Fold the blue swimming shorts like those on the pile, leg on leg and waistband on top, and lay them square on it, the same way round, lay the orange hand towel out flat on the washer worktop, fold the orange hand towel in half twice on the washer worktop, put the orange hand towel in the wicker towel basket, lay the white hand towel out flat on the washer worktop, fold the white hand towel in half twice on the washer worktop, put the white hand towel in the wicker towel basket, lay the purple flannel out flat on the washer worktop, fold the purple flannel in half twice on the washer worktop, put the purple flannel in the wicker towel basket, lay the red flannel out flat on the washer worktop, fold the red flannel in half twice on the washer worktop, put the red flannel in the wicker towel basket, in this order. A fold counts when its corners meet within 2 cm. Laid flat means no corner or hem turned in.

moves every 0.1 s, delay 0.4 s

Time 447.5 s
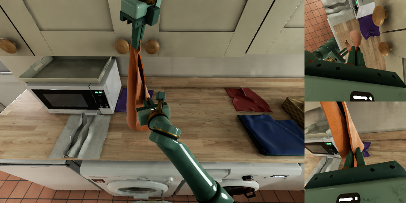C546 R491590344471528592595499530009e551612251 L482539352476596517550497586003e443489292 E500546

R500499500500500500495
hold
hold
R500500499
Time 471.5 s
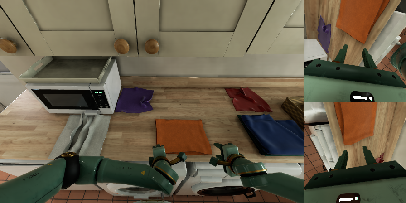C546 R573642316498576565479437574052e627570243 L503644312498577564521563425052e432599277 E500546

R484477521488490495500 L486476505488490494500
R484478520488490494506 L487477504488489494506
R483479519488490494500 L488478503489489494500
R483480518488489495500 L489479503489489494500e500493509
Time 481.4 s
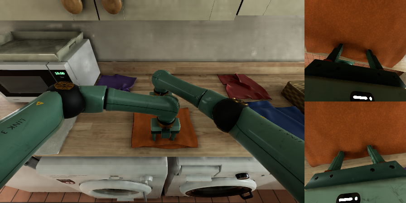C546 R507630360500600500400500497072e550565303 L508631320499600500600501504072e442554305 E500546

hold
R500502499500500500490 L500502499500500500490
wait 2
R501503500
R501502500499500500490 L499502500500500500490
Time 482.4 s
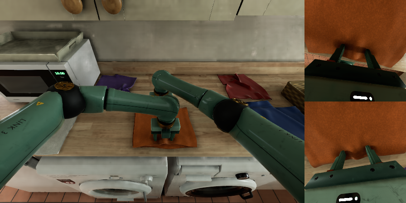C546 R507630360500600501400500497053e550565303 L508631320500600500600500504053e442554305 E500546

hold
hold
hold
R500503500500500500490 L499503500500500500490
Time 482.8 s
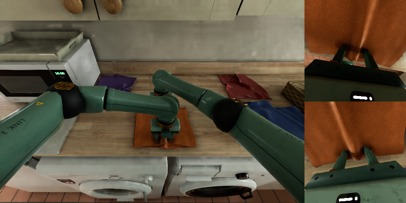C546 R507630360500600500400500497043e550565303 L508631320500600500600500504043e441554305 E500546

hold
R500502499 L499502500
hold
R500503500500500500490 L500502500500500500490
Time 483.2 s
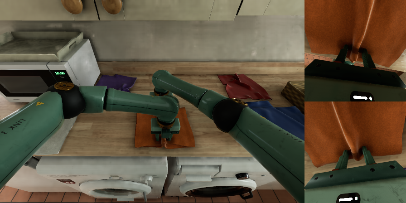C546 R507630360500600500400500497033e550565303 L508631320500600500600500504033e441554305 E500546

hold
R501502499500500500497 L500503499500500500497
hold
R501503500500500499490 L499502500499500500490
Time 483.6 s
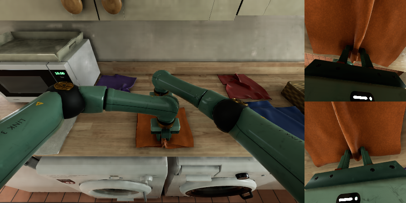C546 R507630360500600500400500497024e550565303 L508631320500600500600500504024e441554305 E500546

hold
hold
R501502500499500500500 L500503499
R501502500499500500493 L500503499500500501493
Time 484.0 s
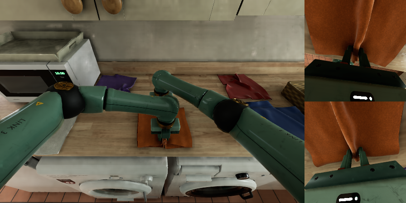C546 R507630360500600501400500496014e551565303 L508631320500600500600500504015e441554305 E500546

R501503500500500500493 L500503499500500501493
L500502499500500500494
R501502500 L500502499500500500494
L500503500500500500494
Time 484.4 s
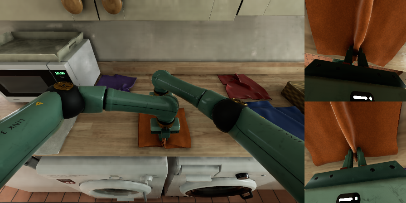C546 R507630360500600500400500496009e549565303 L508631320500600500600500504012e441554305 E500546

hold
hold
hold
hold
hold
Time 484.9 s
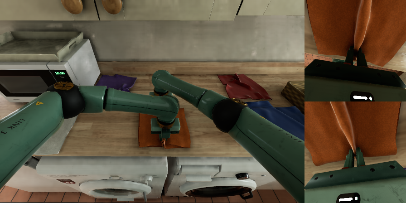C546 R507630360500600500400500496009e550565303 L508631320500600501600500504011e441554305 E500546

R501496500 L499496499
R501488499 L499488499499501500500
R501480499 L500481498
R500475498 L500475497
R500473498 L499473497
R500473498 L499473496
R500471497499501500500 L499472495499501501500
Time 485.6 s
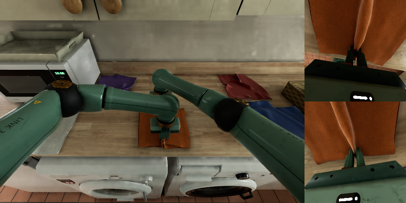C546 R507627359500600500400500496009e552563303 L508628320500600500600500503011e440551305 E500546

R500470496 L499470495
R500471496 L500472494
R501475496500502500500 L500475494500502500500
R502480497500506500500 L499480497500506500500
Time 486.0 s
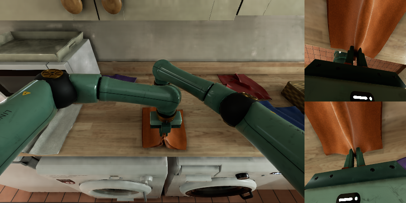C546 R507615359500600500400500497009e556559305 L508617319500600500600500503011e439543307 E500546

R504485498500509500500 L497486499499510500500
R506489500500512500500 L493489501499513500500
R509491500499515500500 L490491503500514500500
R510492499499516500500 L487492504500515501500
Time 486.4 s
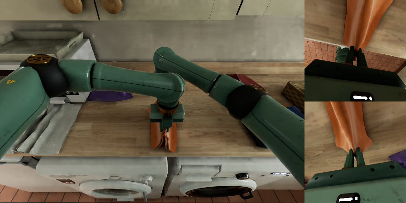C546 R507604357500600500400500499009e558554307 L508605317500600500600500501011e437535307 E500546

R511493499500516500500 L485494504500516501500
R510495499500515500500 L485495504500516500500
R509496500500515500500 L486496505500515500500
R507497500500515499500 L487497507500515500500
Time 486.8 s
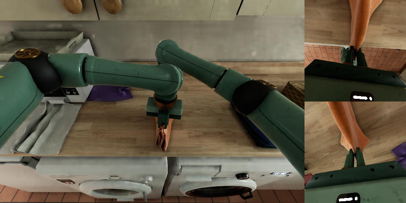C546 R510599357500600500402500518009e562551307 L504601318500600499598500482011e433534307 E500546

R507497500500516499500 L487497508500515500500
R507497500500516500500 L488498510500515500500
R507498500500515500500 L488499512500516500500
R507499500500515500500 L489499513500516500500
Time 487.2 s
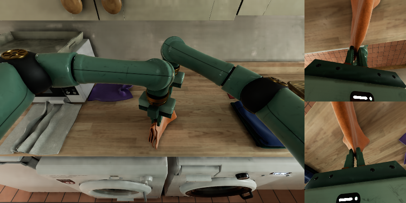C546 R514597357500600500408500540009e566550307 L498599320500600499592500460011e427535306 E500546

R506499500500515500500 L489499513500515500500
R505499499500515500500 L490499513501515501500
R504499498500515499500 L490499513501515501500e496509499
R504499498500516499500 L490499514500515500500
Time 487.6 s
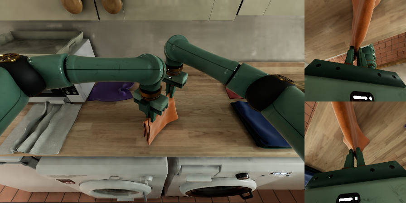C546 R517597357500600500420500560009e569548307 L493598325500600499580499440011e423538306 E500546

R504499497500516500500 L491500514500515500500
R504499497500515500500 L492500514500516500500
R503499496500515500500e506493500 L493499514501516500500
R503499496500515500500 L493500515501515500500
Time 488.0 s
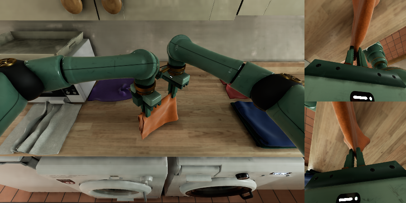C546 R519596356500600500435500576009e571547307 L488598330499600499564500424011e421541305 E500546

R503499496500515500500 L493500515500515500500
R502500496500515500500 L495500514500515500500
R502500495500516500500 L496500514501515500500
R502500494500516500500 L496501514501515500500
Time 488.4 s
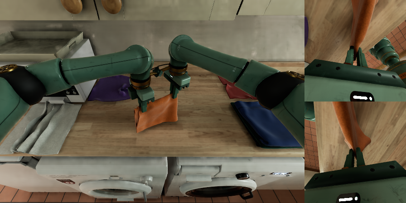C546 R521596355500600500454500589009e574545307 L485597337500600499545500411011e420543305 E500546

R501500494500515500500 L497501515500515500500
R500501495500513500500 L497501514500513500500
R500501495500511499500 L498501511501511500500
R500501496500509499500 L499500508501509500500
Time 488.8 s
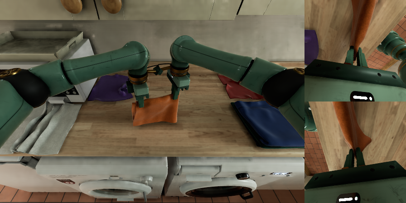C546 R522596353500600500476500597008e576543306 L483598343500600499524499403011e422546305 E500546

R500500497500506500500 L500500505500506500500
R501500498500503500500 L500500502500503500500
hold
hold
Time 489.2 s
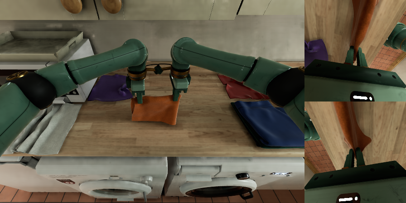C546 R522597351500600500494500600008e577542306 L482598349500600499506499400011e425547305 E500546

hold
hold
L500499500501501500500
R501499499
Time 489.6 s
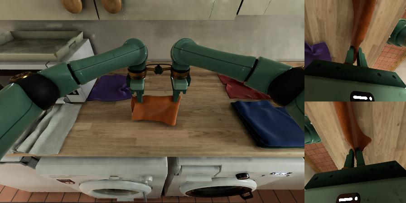C546 R522597351500600500498500600008e578542306 L482599350500600499502499400011e425547305 E500546

R501499499500501500500 L501499499
hold
hold
hold
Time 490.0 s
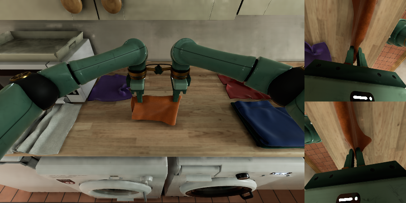C546 R522597351500600500498500600008e578542306 L482599350500600500501500400011e425547305 E500546

hold
hold
hold
hold
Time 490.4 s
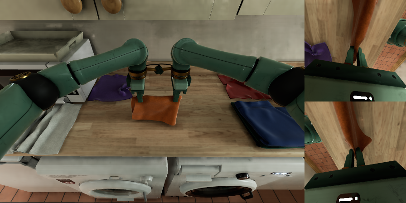C546 R522597351500600500498500600008e578542306 L482599350500600500501500400011e425547305 E500546

hold
hold
hold
hold
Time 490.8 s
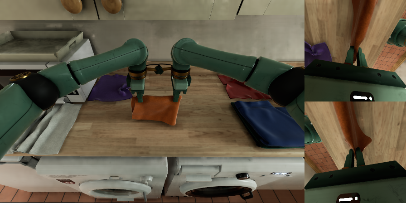C546 R522597351500600500498500600008e578542306 L482599350500600500501500400011e425547305 E500546

hold
hold
hold
R500499502504500500500 L499500502504500500500
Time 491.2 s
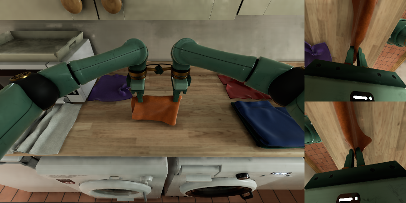C546 R522597351500600500498500600008e578542306 L482599350500600500501500400011e425547305 E500546

R500499504508500500500 L499499504508500500500
R501499505511500500500 L500498505512500500500
R501499506514500500500 L500498506514500500500
R501499507516500500500 L500499506515499500500
R500499506516500500500 L499499506516499500500
R500498505515500500500 L499499505516500500500
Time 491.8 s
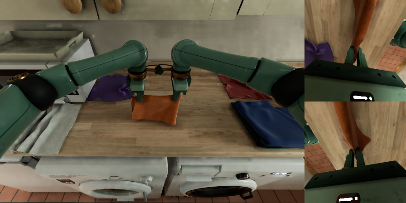C546 R522597352500600510498490599008e580543305 L482598351500599510501510401011e423548305 E500546

R500498504515500500500 L499499505516500500500
R501499504516500500500 L499499504516500500500
R501501503516500500500 L499500503516500501500
R500502502516500500500 L500502502516500501500
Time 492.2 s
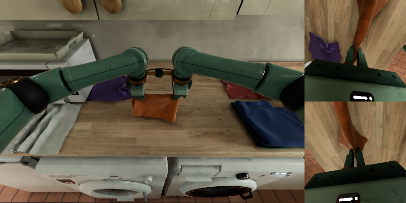C546 R522597355499595532498468595008e585545303 L482598354499595532502532405011e418550303 E500546

R500503502516500500500 L499504501515499500500
R501505501516500500500 L499505501515499500500
R500506500515500500500 L500505500515500500500
R501507497513500499500 L500507498513500501500
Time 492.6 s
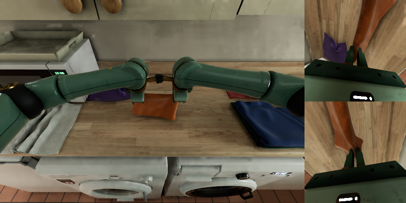C546 R522597356499585553498447585008e589548301 L482598356499585553501553415011e415554302 E500546

R501508494510500499500 L499508495510500500500
R500509490506500500500 L500509490507500500500
R500509488504500500500 L499509488504500500500
R500509489503500500500 L500508489502500500500
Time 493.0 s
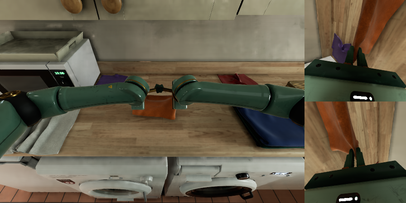C546 R522599356498572570498430572008e591554299 L482601356498572570501570428011e413559300 E500546

R500506492 L500506491502500500500
R501503495
L499501498
hold
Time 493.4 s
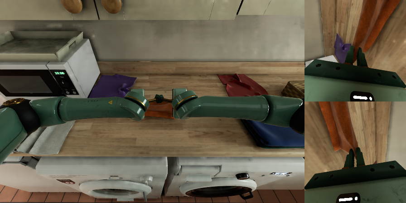C546 R522603352498567574499426567008e593558297 L482605352499567574502574433011e412563298 E500546

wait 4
R500493502 L500493502
R500486504 L500486504
R500481507 L500481507
R500479510 L499479510
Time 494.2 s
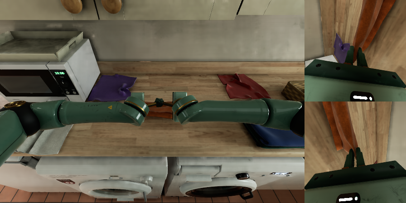C546 R522604351498567575499425567008e593559296 L482606350499566575501575434011e411564297 E500546

R499480513 L499480513
R499483515 L500484514
R500486517 L500486517
R500488518 L500488518
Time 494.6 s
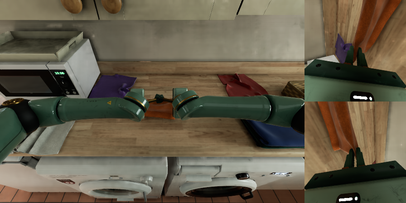C546 R522599353498567575499425567008e593555298 L482600353499566575501575434011e411560299 E500546

R500490519 L500490519
R500493517 L499493517
R500496513501500500500 L499496513
R500497510 L500497509
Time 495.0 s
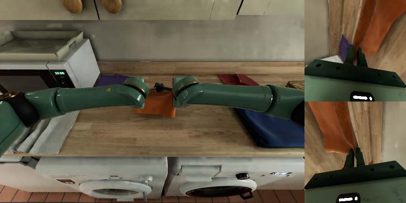C546 R522592360498567574499426567008e591552300 L482594360499566575501575434011e413557300 E500546

L500498505
R501499501
hold
hold
